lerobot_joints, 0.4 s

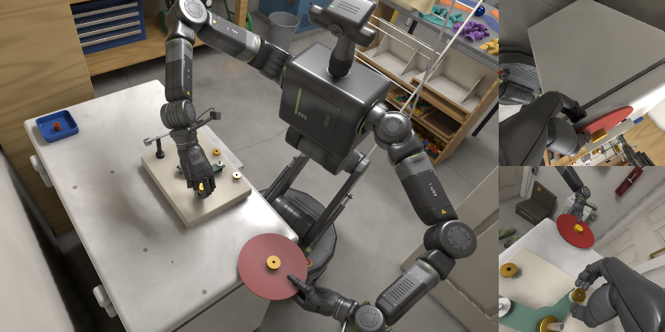R joints 133 33 -136 99 -32 35 133, 491 -89 943, 0 0 -100, 26 97 0, 28, tips 15 25 124, 24 68 126, 6 69 126, -10 42 58, -22 41 53. L joints 57 62 -66 75 146 -71 80, 491 254 856, 4 -97 24, -1 24 97, 10, tips 14 -35 124, 23 -60 125, 5 -60 125, -10 -43 56, -22 -41 51. Torso joints 225. Base. Camera 914 362 1756, -54 -38 -75, -67 74 10
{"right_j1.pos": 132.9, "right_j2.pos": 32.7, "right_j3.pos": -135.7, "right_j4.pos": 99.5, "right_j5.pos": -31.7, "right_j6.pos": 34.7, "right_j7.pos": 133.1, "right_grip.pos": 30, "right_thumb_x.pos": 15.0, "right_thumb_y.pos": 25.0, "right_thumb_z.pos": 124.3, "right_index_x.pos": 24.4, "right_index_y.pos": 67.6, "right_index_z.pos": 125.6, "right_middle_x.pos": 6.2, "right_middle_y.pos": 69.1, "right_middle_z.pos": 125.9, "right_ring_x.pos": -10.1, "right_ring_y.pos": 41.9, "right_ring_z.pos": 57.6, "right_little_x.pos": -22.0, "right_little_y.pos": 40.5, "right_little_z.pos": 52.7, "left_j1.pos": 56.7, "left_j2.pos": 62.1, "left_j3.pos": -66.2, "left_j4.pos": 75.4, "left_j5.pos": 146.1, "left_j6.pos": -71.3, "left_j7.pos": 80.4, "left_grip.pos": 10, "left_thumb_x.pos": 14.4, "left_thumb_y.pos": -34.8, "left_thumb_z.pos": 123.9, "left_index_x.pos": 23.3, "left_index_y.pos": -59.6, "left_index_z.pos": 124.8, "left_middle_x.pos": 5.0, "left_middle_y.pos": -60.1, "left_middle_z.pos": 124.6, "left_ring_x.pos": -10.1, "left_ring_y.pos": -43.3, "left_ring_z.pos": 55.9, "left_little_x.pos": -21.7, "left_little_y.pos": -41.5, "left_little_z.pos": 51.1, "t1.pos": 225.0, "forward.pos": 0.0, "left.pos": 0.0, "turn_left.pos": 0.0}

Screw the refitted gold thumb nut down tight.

{"right_j1.pos": 133.9, "right_j2.pos": 33.1, "right_j3.pos": -134.9, "right_j4.pos": 99.4, "right_j5.pos": -32.0, "right_j6.pos": 36.3, "right_j7.pos": 133.8, "right_grip.pos": 31, "right_thumb_x.pos": 15.2, "right_thumb_y.pos": 24.5, "right_thumb_z.pos": 124.3, "right_index_x.pos": 23.8, "right_index_y.pos": 69.4, "right_index_z.pos": 125.6, "right_middle_x.pos": 6.2, "right_middle_y.pos": 69.4, "right_middle_z.pos": 124.9, "right_ring_x.pos": -10.1, "right_ring_y.pos": 40.5, "right_ring_z.pos": 62.4, "right_little_x.pos": -21.7, "right_little_y.pos": 39.9, "right_little_z.pos": 57.9, "left_j1.pos": 56.6, "left_j2.pos": 62.2, "left_j3.pos": -66.0, "left_j4.pos": 75.5, "left_j5.pos": 146.7, "left_j6.pos": -71.4, "left_j7.pos": 80.2, "left_grip.pos": 0, "left_thumb_x.pos": 21.7, "left_thumb_y.pos": -80.3, "left_thumb_z.pos": 95.9, "left_index_x.pos": 18.3, "left_index_y.pos": -28.6, "left_index_z.pos": 107.7, "left_middle_x.pos": 4.8, "left_middle_y.pos": -35.1, "left_middle_z.pos": 110.1, "left_ring_x.pos": -10.2, "left_ring_y.pos": -43.6, "left_ring_z.pos": 55.6, "left_little_x.pos": -21.1, "left_little_y.pos": -40.7, "left_little_z.pos": 51.7, "t1.pos": 224.4, "forward.pos": 0.0, "left.pos": 0.0, "turn_left.pos": 0.0}
